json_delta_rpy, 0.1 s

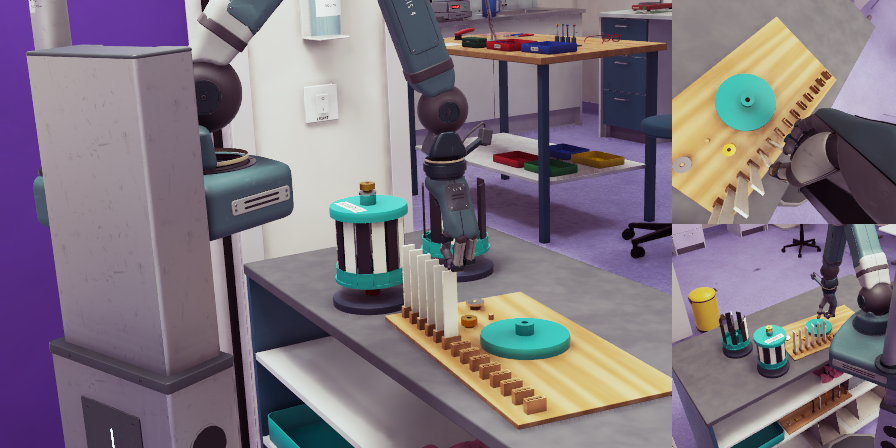R 367 -199 162, 30 52 -80, -40 -69 -60, 5, tips 15 38 124, 21 56 98, 4 60 103. Base. Camera -900 -1119 628, 71 65 -25, 66 -75 -6

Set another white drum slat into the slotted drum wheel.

{"arm": {"position": {"x": -1.3, "y": -0.8, "z": -0.7}}}
